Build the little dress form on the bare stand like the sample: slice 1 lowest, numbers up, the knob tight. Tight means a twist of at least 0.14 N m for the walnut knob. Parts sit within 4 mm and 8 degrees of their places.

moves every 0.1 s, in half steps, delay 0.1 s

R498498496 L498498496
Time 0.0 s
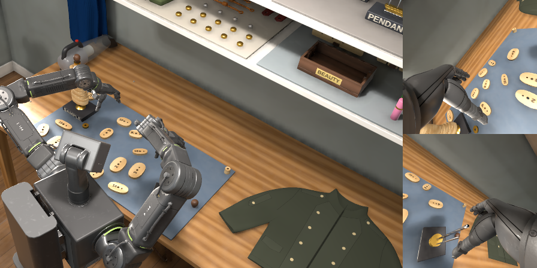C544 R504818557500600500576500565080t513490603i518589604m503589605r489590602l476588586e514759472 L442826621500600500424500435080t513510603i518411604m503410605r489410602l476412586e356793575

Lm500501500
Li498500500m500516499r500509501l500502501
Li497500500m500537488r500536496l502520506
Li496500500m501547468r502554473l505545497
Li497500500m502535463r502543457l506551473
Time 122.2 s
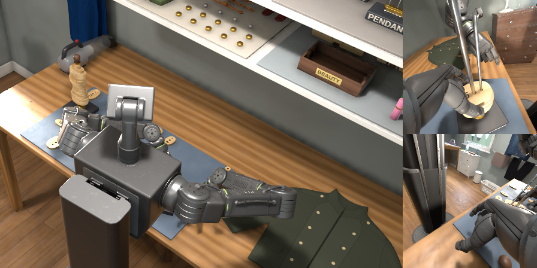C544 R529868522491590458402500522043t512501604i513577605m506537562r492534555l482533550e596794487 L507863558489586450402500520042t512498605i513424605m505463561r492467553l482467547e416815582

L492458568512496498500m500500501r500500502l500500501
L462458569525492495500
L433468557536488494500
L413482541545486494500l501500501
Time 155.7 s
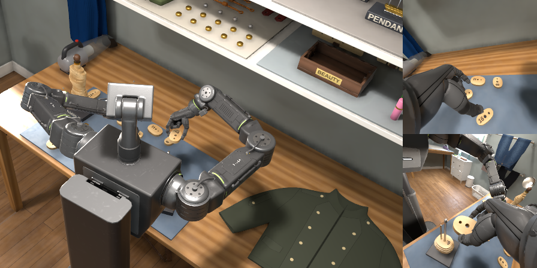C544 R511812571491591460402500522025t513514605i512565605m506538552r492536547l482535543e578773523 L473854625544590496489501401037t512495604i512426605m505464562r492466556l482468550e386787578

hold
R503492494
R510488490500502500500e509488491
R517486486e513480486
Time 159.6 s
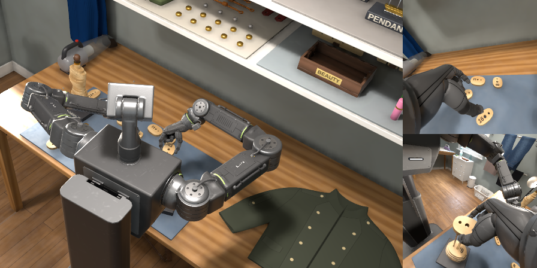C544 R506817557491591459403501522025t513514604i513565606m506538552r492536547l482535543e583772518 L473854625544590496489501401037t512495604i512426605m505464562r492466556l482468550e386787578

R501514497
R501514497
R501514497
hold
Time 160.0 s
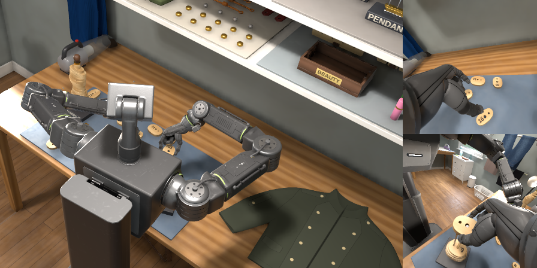C544 R506819557491591459403501522025t513514604i513565606m506538552r492536547l482535543e583773518 L473854625544590496489501401037t512495604i512426605m505464562r492466556l482468550e386787578

Ri500489498
hold
R500500496
Ri501490499
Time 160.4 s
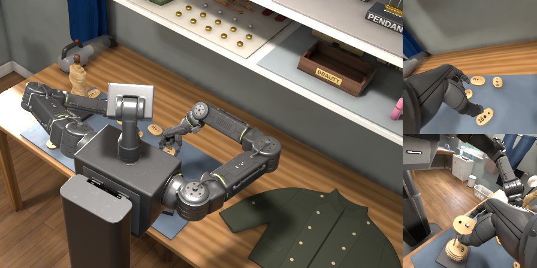C544 R506821558491591459403500522025t514513605i512565605m506538552r492536547l482535543e583774518 L473854625544590496489501401037t512495604i512426605m505464562r492466556l482468550e386787578

hold
hold
R503508496
R503518496501500502500
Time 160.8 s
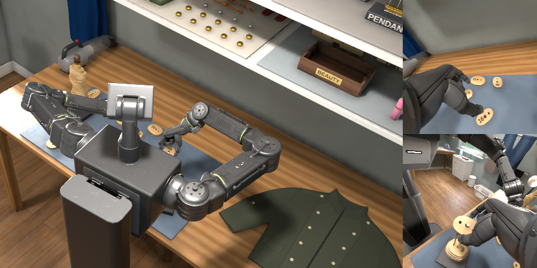C544 R505821557491591459403501522026t514513605i512565605m506538552r492536547l482535543e583774518 L473854625544590496489501401037t512495604i512426605m505464562r492466556l482468550e386787578

R503530496
R503536496
R503538496e496516505
R501540497
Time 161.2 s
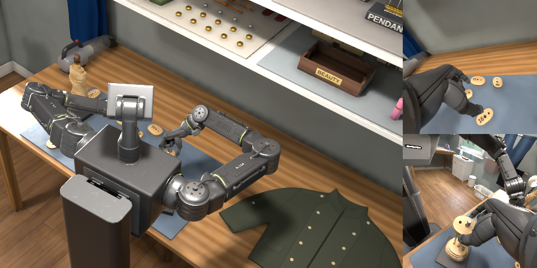C544 R506824557490591459403500522025t513513605i512565605m506538552r492536547l482535543e583776518 L473854625544590496489501401037t512495604i512426605m505464562r492466556l482468550e386787578

R501544497
R501550497
R501564497
R501576497
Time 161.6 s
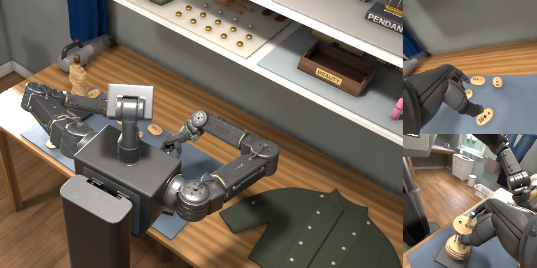C544 R506831557490591459403500522025t514513605i512565605m506538552r492536547l482535543e582779519 L473854625544590496489501401037t512495604i512426605m505464562r492466556l482468550e386787578

R501582497e490542503
R501584497e487544505
R500578496t501513498i502487498e487538505
R500570496t501516497i502485497
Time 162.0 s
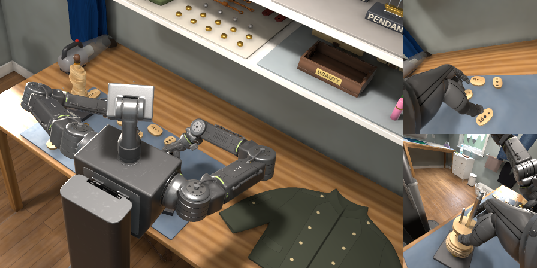C544 R506843558490590459403500522025t514513605i512565605m506538552r492536547l482535543e581786519 L473854625544590496489501401037t512495604i512426605m505464562r492466556l482468550e386787578

R502558495t501518496i502483496
R503548496t502520496i502481496
R503536496t501518497i501483497
R501524497t501511499i501490499
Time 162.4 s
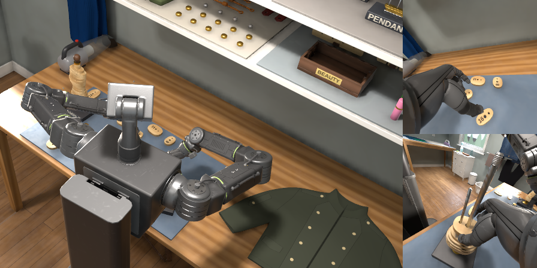C544 R506853557490590459403500522025t514514604i513565605m506538552r492536547l482535543e579791519 L473854625544590496489501401037t512495604i512426605m505464562r492466556l482468550e386787578

R501514497t500504500i500496500
Rt500499500i501500500
Rt500499500i500501500
R501500497t500498500i500501500
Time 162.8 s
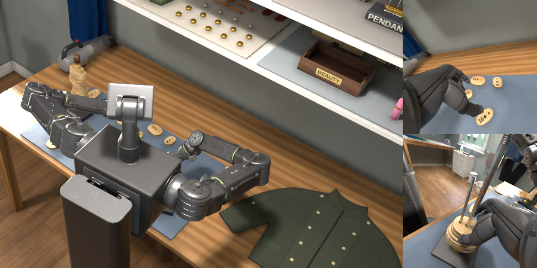C544 R506857557490591459403500522026t513513605i513566606m506538552r492536547l482535543e579793519 L473854625544590496489501401037t512495604i512426605m505464562r492466556l482468550e386787578

Rt500498500i500502500
Rt500494500i500505500m500500502r500499501l500500501
Rt499496500m500499505
Ri500503500r500500504l500498504
Rm500500505r500499503l501497504
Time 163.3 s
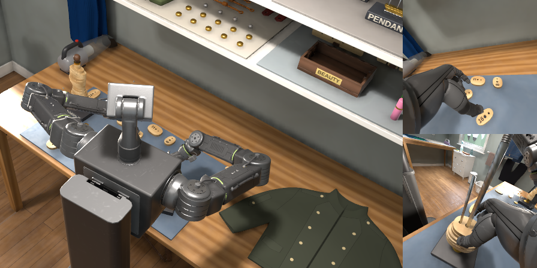C544 R506857557490591459403500522034t513508605i513571606m506538554r492535547l482535543e579793519 L473854625544590496489501401037t512495604i512426605m505464562r492466556l482468550e386787578

Rm500500505r500499506l501499504
Rl501500503
Rm500499503r500500504
hold
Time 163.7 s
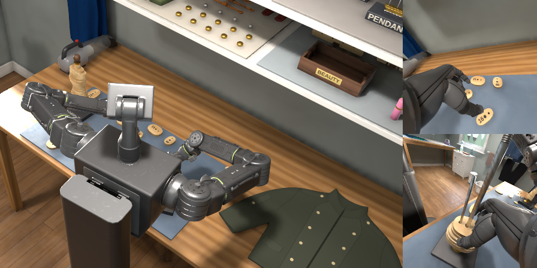C544 R506857557490591459403500522035t513507605i513572606m506537561r492534553l482533548e579793519 L473854625544590496489501401037t512495604i512426605m505464562r492466556l482468550e386787578

Rr500500501l500500501
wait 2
R502492508t500497500i500503500 L506502506500496500500
R506484519 L514506517500490500500
R515468540500504500500 L523514533500482500500
R528456546500506500500 L530520547501474502500
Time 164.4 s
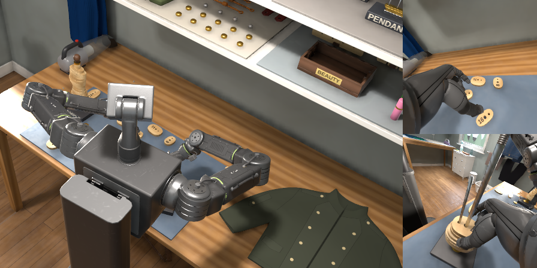C544 R506856559490591459403500522037t513505605i513574606m506536562r492534555l482533550e578793520 L474854626544590497491501400037t512495604i512426605m505464562r492466556l482468550e387787578

R554446523498516501500e528468480 L537526559501466502500
R577444483496528502500e563460440 L542528564501458502500
R594454442496538502500e588462402 L546530564501454502500
R598468417495544503500e592470377 L550528557501450502500
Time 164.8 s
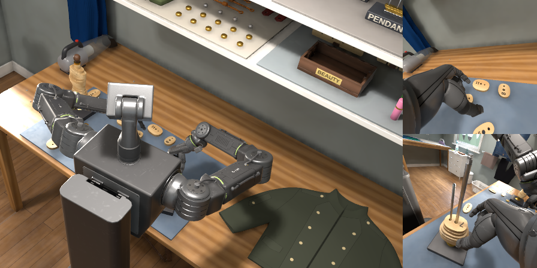C544 R512849563487590459404500529038t512504605i513575606m506536562r492534555l482533550e581789518 L479858635543590503507500400037t512495604i512426605m505464562r492466556l482468550e395792583

R591488404495546503500e584478363 L555530550501450502500
R585506401493548504500 L557534537499450503500
R576522401493548504500 L564534517499450503500
R570534403493548504500 L567534493499450503500
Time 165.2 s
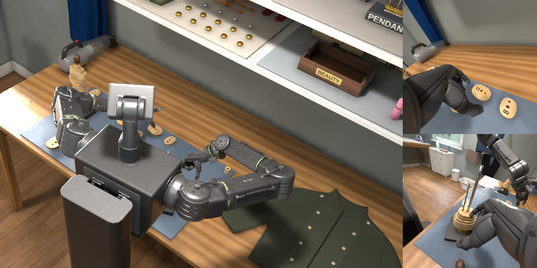C544 R527846550477589462414499551038t512504605i513575606m506536562r492534555l482533550e595785497 L487863644540590514532500405037t512495604i512426605m505464562r492466556l482468550e410798588

R565542403493548504500 L567532468501450502500e612540505
R564548404495548503500 L566528450501450502500
R564554404496548505500 L564528438501452502500e610522497
R563558402496546505500 L562530434498454501500e618488504
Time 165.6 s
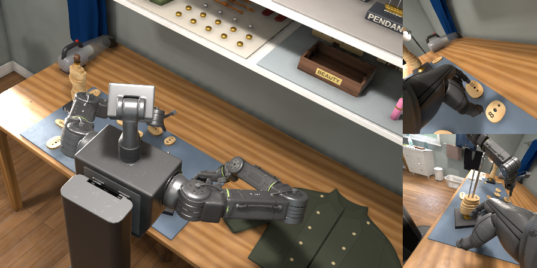C544 R537852536465588467430500572038t512504605i513575606m506536562r492534555l482533550e601785474 L497869642535591523555500417037t512495604i512426605m505464562r492466556l482468550e427804589

R561560403496544505500 L551534443498460501500e616474503
R559560404496542505500 L537538459501468502500e604478498
R553554414497536504500 L518536479501478502500e569492492
R544546426496530502500 L503532494e541504491
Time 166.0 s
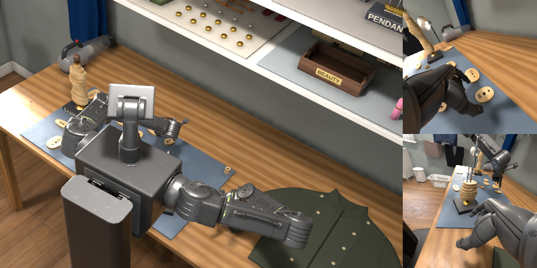C544 R546861521455586475450499586038t512504605i513575606m506536562r492534555l482533550e600786454 L505874633529591530573500431037t512495604i512426605m505464562r492466556l482468550e443802589

R533536443498522501500 L496520502
R523526458
R513516474500508500500
hold
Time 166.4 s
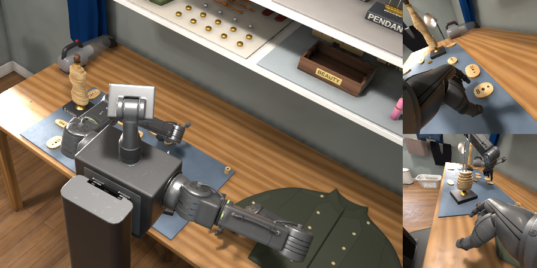C544 R553867512451585480462500593038t512504605i513575606m506536562r492534555l482533550e597784444 L506878632526591531576500435037t512495604i512426605m505464562r492466556l482468550e448803588

hold
hold
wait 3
R496498500 L496498500
R494498501 L494500501
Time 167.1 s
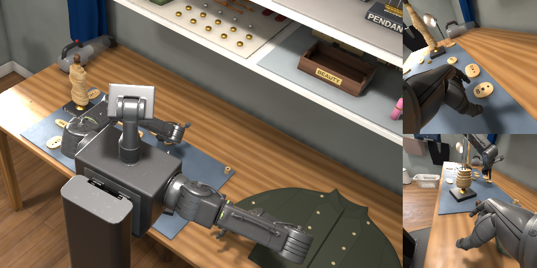C544 R554868510450585481464500593038t512504605i513575606m506536562r492534555l482533550e597784442 L506878632526591531576500435037t512495604i512426605m505464562r492466556l482468550e448803588

hold
hold
hold
hold
L498506508
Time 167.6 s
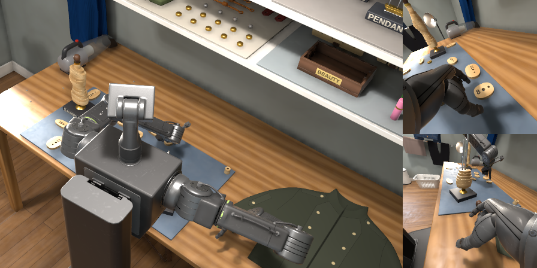C544 R553868510450585481464499593038t512504605i513575606m506536562r492534555l482533550e597784443 L506878633527591531576500435037t512495604i512426605m505464562r492466556l482468550e448803588

L500514521
L502528538
L503542546498498501500
L502550542
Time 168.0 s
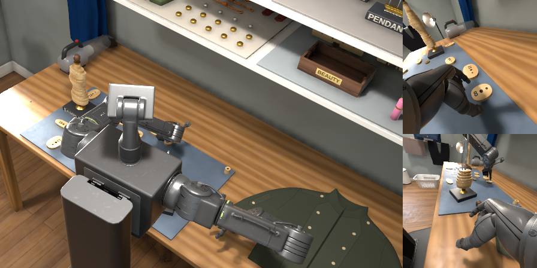C544 R553868510451585481464499593038t512504605i513575606m506536562r492534555l482533550e597784443 L506881636526591531576500435037t512495604i512426605m505464562r492466556l482468550e450804587

L502550529
L499544514
L498532505
L496520502
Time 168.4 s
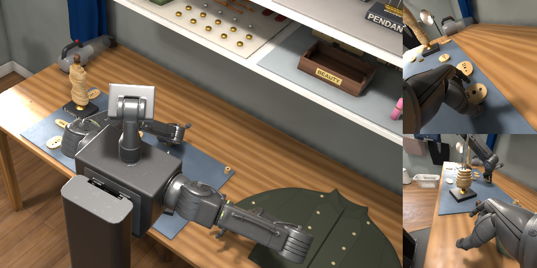C544 R553868510451585481464499593038t512504605i513575606m506536562r492534555l482533550e597784443 L507889641526592530577500436037t512495604i512426605m505464562r492466556l482468550e456809583

hold
hold
Lt500497500i500502500
Lt500492500i500508500
Lt500488500i500511500
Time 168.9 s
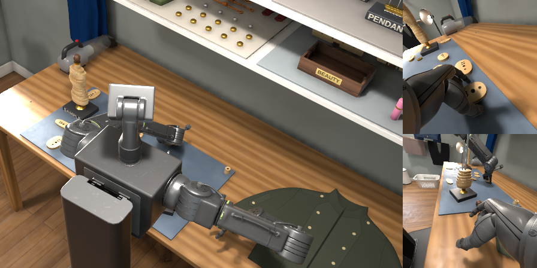C544 R553868510451585481464499593038t512504605i513575606m506536562r492534555l482533550e597784443 L507890641526592531577500436037t512495604i512426605m505464562r492466556l482468550e458811581

Lt500497500i500505500
Lt500491499i501509499m500500499r500500499
Lt501483497i502517497m500500497r500500497l501499498
Lt501476495i502523495
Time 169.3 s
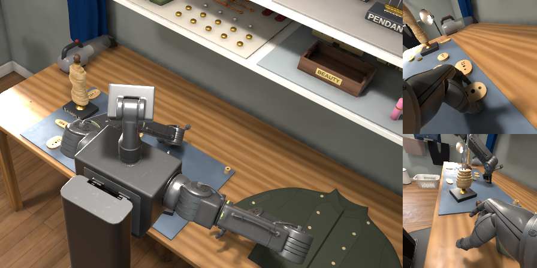C544 R553868510451585481464499593038t512504605i513575606m506536562r492534555l482533550e597784443 L507890641526592531577500436029t513490604i513433605m505464562r492466555l482468550e458811581

Lt501477495m500500497l501499498
Lt501476495i502521495m500500497r500500498l501500498
Lr500500498l500500498
Lm500500497r500500498l500500498
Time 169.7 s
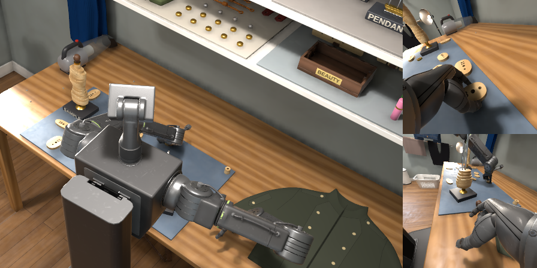C544 R553868510450585481464499593038t512504605i513575606m506536562r492534555l482533550e597784443 L507890641526592531576500436023t513486604i513438605m505463558r492466552l483467547e458811581

Lr500500498l500500498
hold
L495500498t501478495i503518495m500500498r500500498l500499498
L495486498r500499498
L496470497500502500500t500479496i502518496m500499498
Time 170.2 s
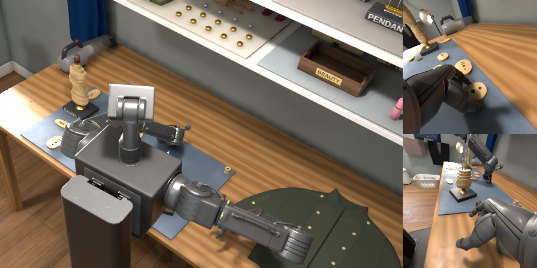C544 R553868510450585481464499593038t512504605i513575606m506536562r492534555l482533550e597784443 L507890641526592531577500436023t514487604i513438605m505463554r492466549l482466544e458811581

L498446492502510499500t501480496i501517496r500499499l500499499e463460532
L499430485502520499500t501487498i500510498m500499499r500499499e447448540
L498420476500532500500t502489499i501509499e433438544
L499418469500542500500t501487498i501511498e426438540
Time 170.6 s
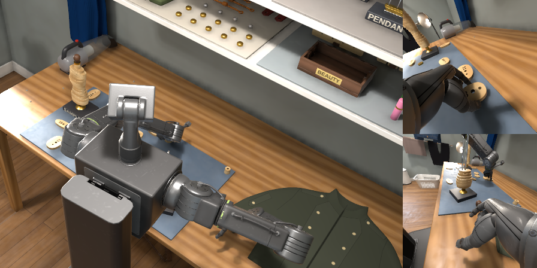C544 R553868510450585481464499593038t512504605i513575606m506536562r492534555l482533550e597784443 L507883640528591530573500431024t512486604i513437605m505462553r492465548l482465543e453806585

L500420463498548501500t501485497i501515497r499499499
L502424462500550500500t501482496i502518496
L502428462498552501500t502480496i503520495
L502432462500552500500t501478495i503522494
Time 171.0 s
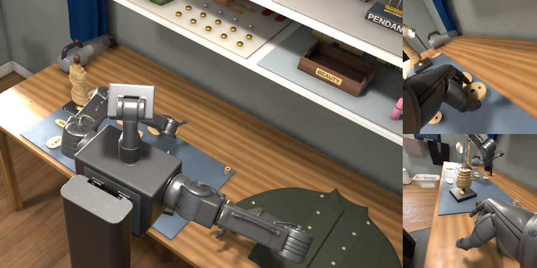C544 R553868510450585481464499593038t512504605i513575606m506536562r492534555l482533550e597784443 L508871635534591522554501416023t513485604i512436605m505462553r491464547l482465543e441797591

L502436462497552499500e441448514
L500438463499552498500
L501438465499552498500t502478495
L501440465500554500500t502479495i503520495
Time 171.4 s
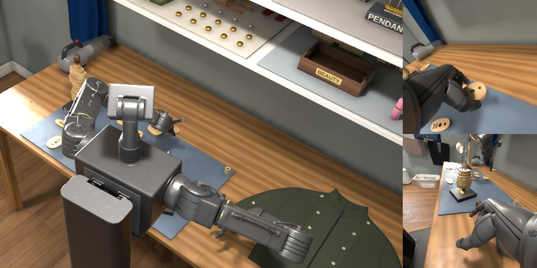C544 R553868510450585481464499593038t512504605i513575606m506536562r492534555l482533550e597784443 L508861629539591512529500404023t513485604i512437605m505462553r491464547l482465543e432789594

L501442465500554500500
L502444467500554500500t501480496i503519496
L502444467500552500500e458458498
L502444467499552498500e460452497
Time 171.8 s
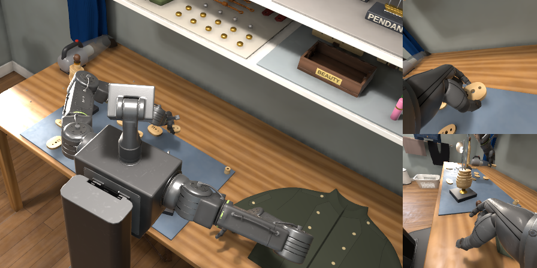C544 R553868510450585481464499593038t512504605i513575606m506536562r492534555l482533550e597784443 L509852623540592501501500400023t513485605i512437605m505462553r491464547l482465543e423783594

L501446465499552498500t501482496i502518496
L501448465499552498500t501483496i502517496
L501448465500552500500
L501448465500552500500
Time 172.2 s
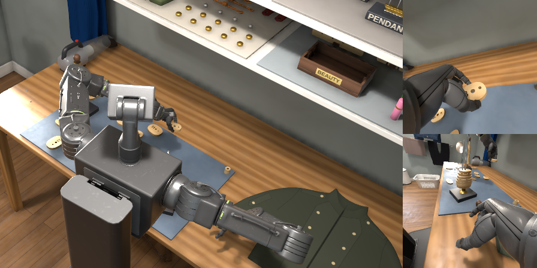C544 R553868510450585481464500593038t512504605i513575606m506536562r492534555l482533550e597784443 L510844618539591490474500403023t513485604i513436605m505462553r491464547l482465543e417776593

L501450465500552500500t501481496i502519495
L500452463498552501500t501479495i502521495
L499452462500552500500t502479495
L499452462500552500500
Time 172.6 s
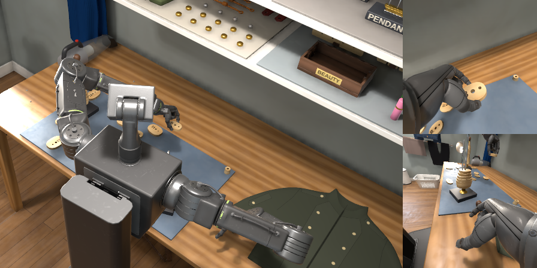C544 R553868510450585481464500593038t512504605i513575606m506536562r492534555l482533550e597784442 L510837612534592479448500414023t513485604i512437605m505462553r491464547l482465543e413770592

L499452460500552500500i503520495e493456492
L500452459500552500500e492470493
L499454457499550498500t501481496i503519496e488492495
L497454454499552498500
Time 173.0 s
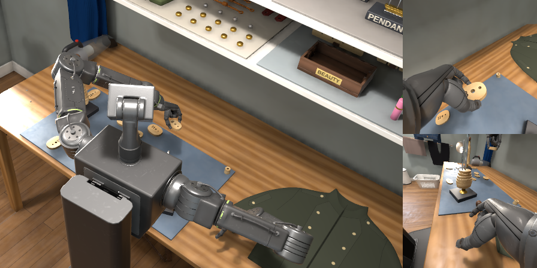C544 R553868510450585481464499593038t512504605i513575606m506536562r492534555l482533550e597784443 L510830606527592471427500432023t513485604i513436605m505462553r491464547l482465543e412762591

L498456451499552498500
L496456447498552501500t501482496i502518496
L495458446498552501500
L493460442497554499500
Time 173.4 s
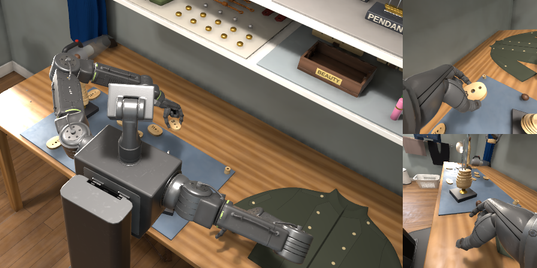C544 R553868510451585481464500593038t512504605i513575606m506536562r492534555l482533550e597784443 L509823598518592465411500454023t513485604i513436605m505462553r491464547l482465543e409763590

L492460440497554499500i501519495
L490462437497554499500
L489464433500552500500
L489464431500552500500e514498504
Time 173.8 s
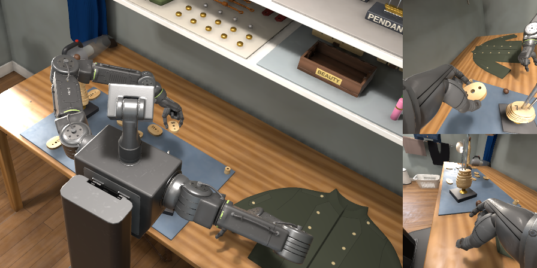C544 R553868510451585481464500593038t512504605i513575606m506536562r492534555l482533550e597784443 L508817589508592461402500480023t513485604i512437605m505462553r491464547l482465543e409765591

L487464427498552501500
L489464426498550501500i503517496
L488470429498544501500
L488476436498538501500
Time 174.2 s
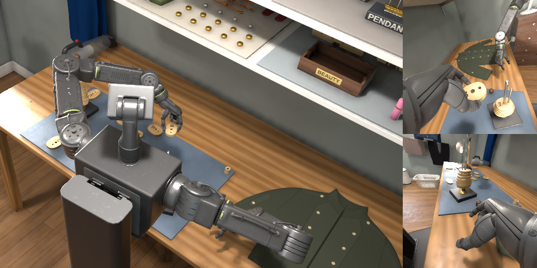C544 R553868510451585481464500593038t512504605i513575606m506536562r492534555l482533550e597784443 L506812579497592460400500507023t513485604i512437605m505462553r491464547l482465543e410765591

L489490451498528501500i502519496
L491504464498518501500
L496508480500510500500t501484497i502516497
L496508489t500490499i502510499
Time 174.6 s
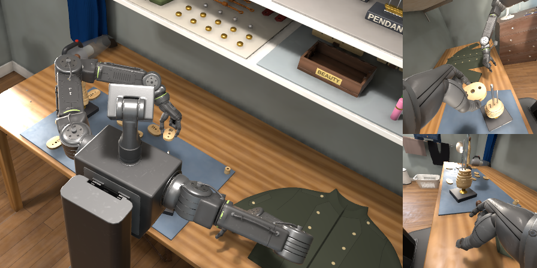C544 R553868510451585481464500593038t512504605i513575606m506536562r492534555l482533550e597784443 L505811571491592461402500521023t513485604i512437605m505462553r491464547l482465543e412765592

Lt500493499i502508499
hold
Lt501492499m500500501r500500501
Lt501490499i501509499
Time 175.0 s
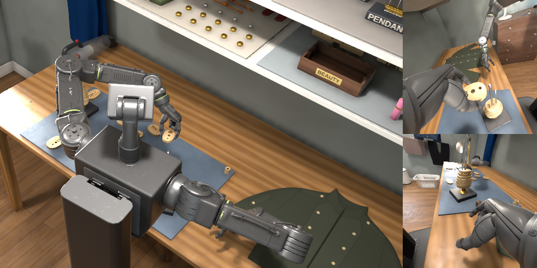C544 R553868510451585481464500593038t512504605i513575606m506536562r492534555l482533550e597784443 L505811570491592461403500523024t513486604i513436605m505462553r491464547l482465543e412766592

Lt501489498i501510498
Lm500500499r500500499
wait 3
L499498489
L499498478
L502500458498500501500
L503502443e510490501
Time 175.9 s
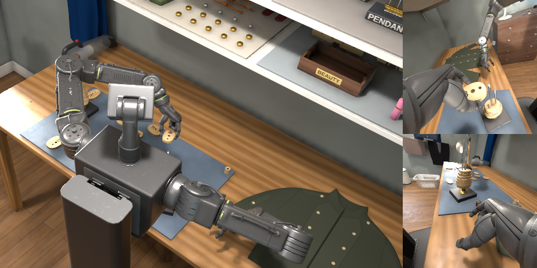C544 R553868510451585481464500593038t512504605i513575606m506536562r492534555l482533550e597784443 L505811569491592461403500523024t513486604i513436605m505462552r491464547l482465543e412766592

L504508436496498502500e510486501
L502514442
L500518459
L499520478
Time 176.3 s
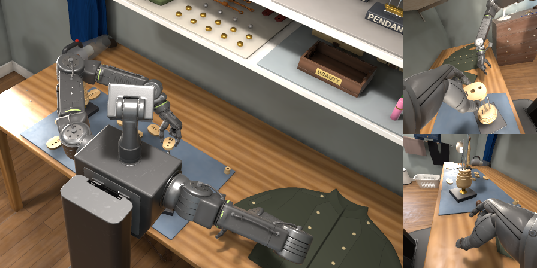C544 R553868510451585481464500593038t512504605i513575606m506536562r492534555l482533550e597784443 L505812561490591460402499522024t513486604i513436605m505462552r491464547l482465543e414764592

L499516489
hold
hold
hold
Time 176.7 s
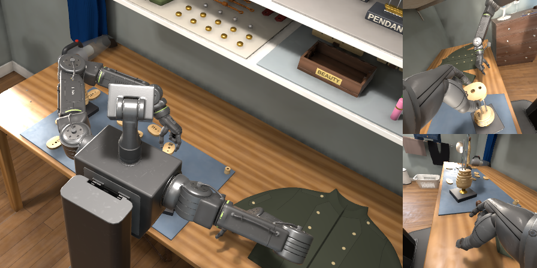C544 R553868510451585481464500593038t512504605i513575606m506536562r492534555l482533550e597784443 L506815558490591460402499522024t513486604i513436605m505462552r491464547l482465543e415764592

hold
L497500499
L496502500499500498500
L496506500
L497510499
L497512499t502490499
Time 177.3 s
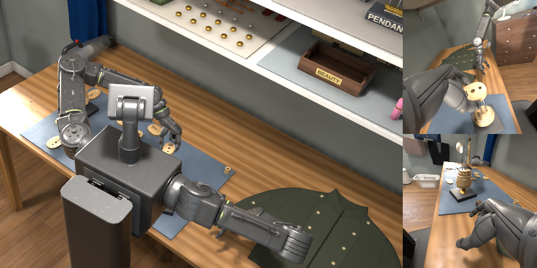C544 R553868510451585481464500593038t512504605i513575606m506536562r492534555l482533550e597784443 L506816558491591459402500522024t513486604i513436605m505462552r491464547l482465543e414765592

L497514499
L497514499
L497514499
L497514499
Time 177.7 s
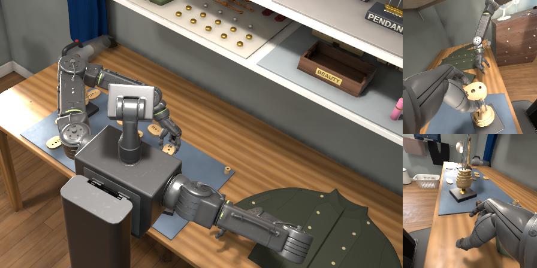C544 R553868510451585481464500593038t512504605i513575606m506536562r492534555l482533550e597784443 L506818558491591459402500522024t514486604i513436605m505462552r491464547l482465543e415766592

L499514498
L499512498502500499500
hold
hold
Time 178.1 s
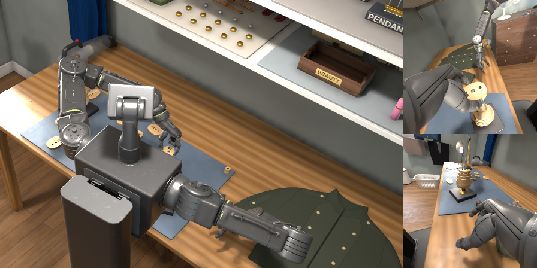C544 R553868510451585481464500593038t512504605i513575606m506536562r492534555l482533550e597784443 L506820558491591459402500522024t514486604i513436605m505462552r491464547l482465543e415767592

hold
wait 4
L497510499502502499500t500489498
L496520497502504499500
L496530497503504501500
